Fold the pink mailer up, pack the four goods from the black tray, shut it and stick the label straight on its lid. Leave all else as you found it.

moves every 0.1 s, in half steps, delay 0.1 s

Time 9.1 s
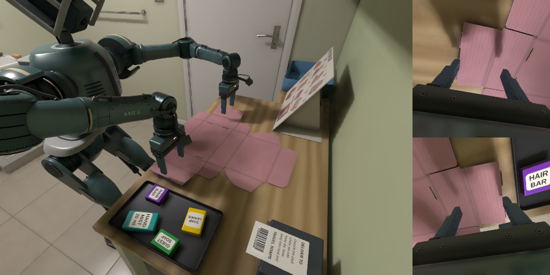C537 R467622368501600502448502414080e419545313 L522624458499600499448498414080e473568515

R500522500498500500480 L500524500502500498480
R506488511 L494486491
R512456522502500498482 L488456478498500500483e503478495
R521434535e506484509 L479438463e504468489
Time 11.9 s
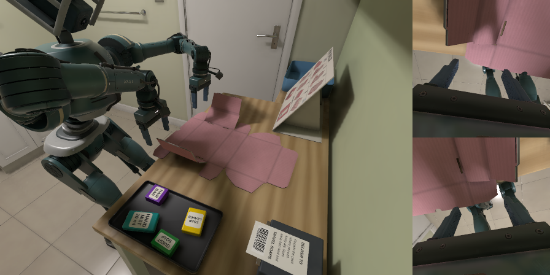C537 R452615397504600506448507415084e428534326 L489616458496600494448493415085e463565531

hold
R500508500 L502508498
R502546498 L502548500
R501584496 L504584499
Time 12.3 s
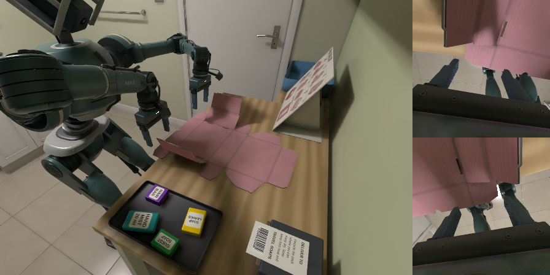C537 R452615397504600506448507415084e428535326 L489616458497600494448493415085e463566531

R502578498 L504578499
R500548500 L500548498e502510498
R504518507e511506512 L495520493
R509502513 L491508487
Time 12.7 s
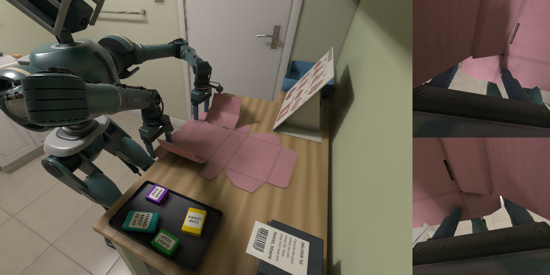C537 R452629396503600506448507415084e433543328 L490630458497600494448493415084e463570531

R508496511 L491504487498502502500
R503494504 L491500487
R502486502 L494490491
R503476504 L495478493
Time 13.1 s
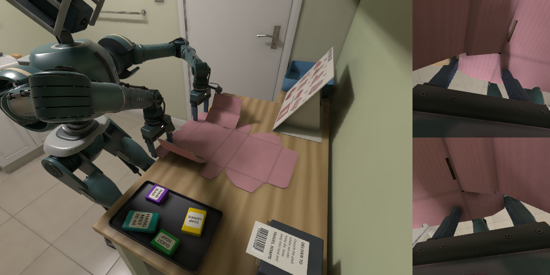C537 R453629398503600506448506415085e434542330 L489631457497600496448495415086e464570529

R506466509 L492466489
R509460513 L491460485
R514458520 L488458478
R514464520 L486464478
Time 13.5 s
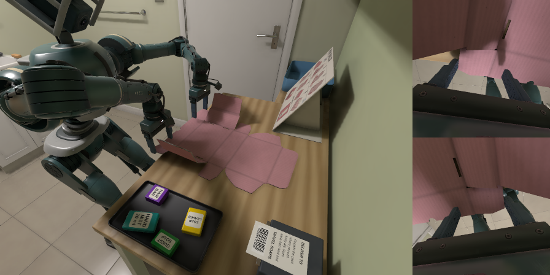C537 R454623398503600505448506415086e433539330 L488625455497600495448494415086e464568529

R503494504502500500500 L497494494500500502500
R490526482500500500500 L509526515500500500500
R485548474498500500500e500514492 L513548524502500500500
R486550482496500501500 L510550520
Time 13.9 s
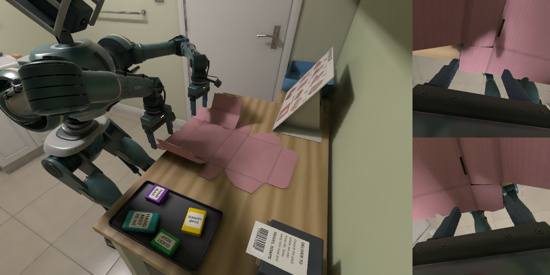C537 R454622399503600505448505415084e433539330 L488623455497600496448495415085e465567528

R495534497 L503534506502500500500
R506512509500500502490 L496512491500500498490
R509480513500500500500 L493480487
R506458511500500500481 L492458489500500500478
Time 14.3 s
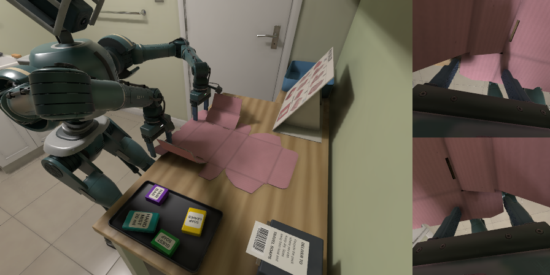C537 R453629397502600503448504415079e435541331 L489630456498600497448496415082e465570529

R512448520504500497500 L486448478498502502500
R518452529506500497479 L480454469495502505479
R523464536509500494500 L476466462491500506500
R526472540513500491484 L475474458487500507484
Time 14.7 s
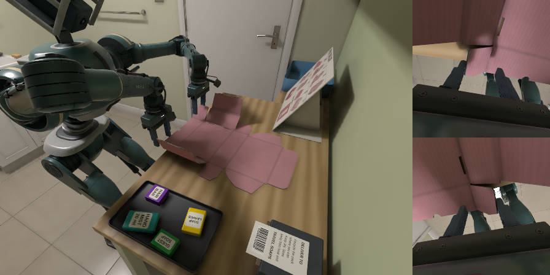C537 R455619400502600504448504415051e434537332 L487621453497600497448496415052e466567527

R527486542518500490500e503500504 L475486458482500510500
R524502540522500488500 L476500460476500515500
R524516540526500485500 L476514460472500516500
R524526540527500482500 L478526460472500516500
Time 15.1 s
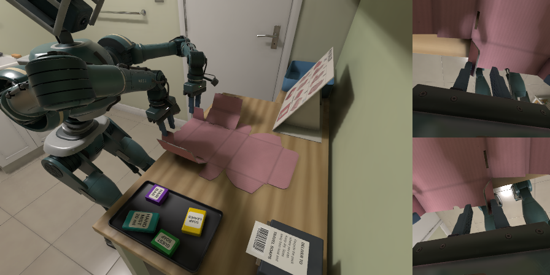C537 R460616409509598516449518416036e434537333 L482618445490598484449482416036e467568526

R519532533527500482500 L481534467473500518500e490524512
R513534524526500485500 L487534476476500515500
R507528515517500491500 L491528485485500509500
R504520507 L495520493
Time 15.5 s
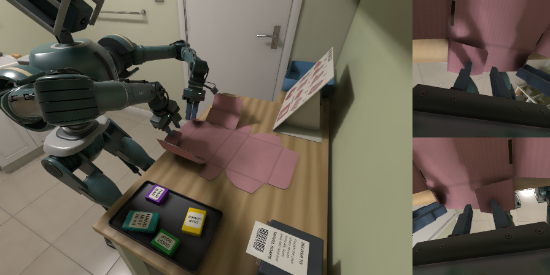C537 R464622416521592534452540422036e435545330 L478624438479592466452460422036e465573528

L498510498
R500498500498500502500 L500500500502500498500
R496472491487500509500 L504472509511500494500
R490442480476500513512 L512442520522500488512
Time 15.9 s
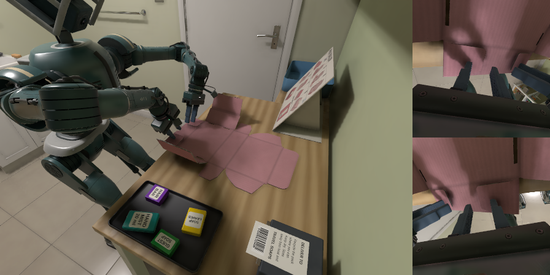C537 R465624417522591536453542423035e436547330 L477626437478591464453458422036e465575528

R481420465471500516500 L521420533529500482500
R476418460471500518500e478438511 L524418538531500482500
R484446472480500512500 L516446528520500488500
R494480491 L506480511
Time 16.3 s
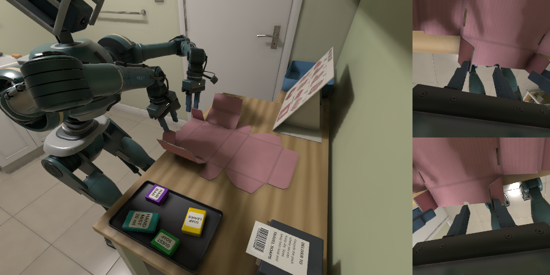C537 R462612412513597521449524417047e433535332 L480614442487597479449476417048e467565525

R500500498498500502500
hold
hold
hold
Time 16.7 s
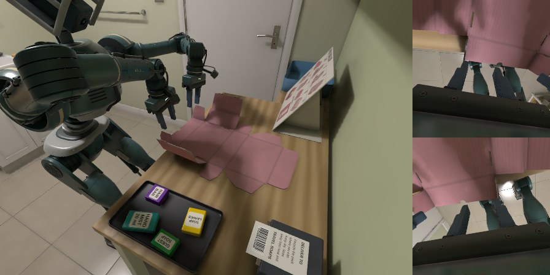C537 R460607409509598515449517416047e432533333 L482609444491598485449483416048e467564525

hold
R482504493486504480486 L524462489502500500536
R463506489472506461500 L553424477504500497500
R455508486464508452500 L573416465504500497500e529458439
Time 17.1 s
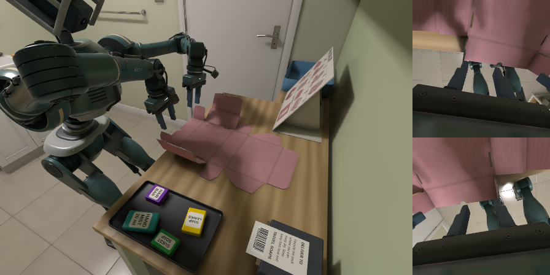C537 R459608409514598511448517416047e432531334 L483606444491599486449483416049e468563524

R462512483464508452500 L581436456504500497500e529462429
R486526482464508452500 L592464447e532472412
R509538482467508456480 L597486442504500497500e529484407
R527548482480506471500 L603500443504500497500e525490397
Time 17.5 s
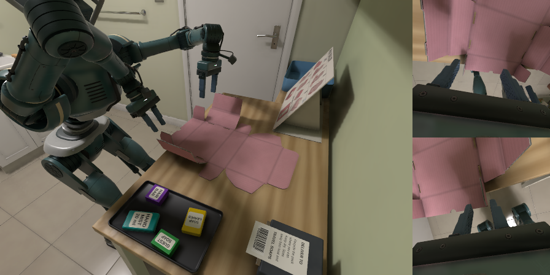C537 R452611405547587484449512415033e432518355 L500592435492599488449486415084e475555508

R533550483494502489475e523526536 L603506445504500497500e518492393
R522534488 L600512460503500495500e511494398
R507512496500500502500 L598520481
R506498497506502519500 L591542505503500495500
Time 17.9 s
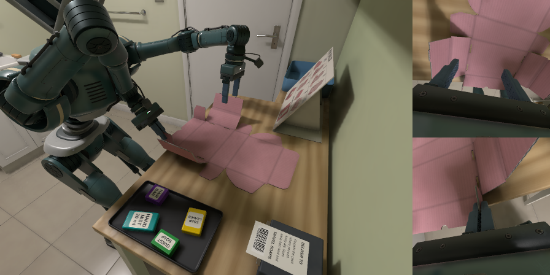C537 R458620402557578475448510415003e437521367 L519592424493599490448488415084e478553486

R513494491514500542500 L580570521
R520492488521500555500 L554594526504500497500
R520494488524498559500 L527610521506500497500
R520496490526498560500 L509586513
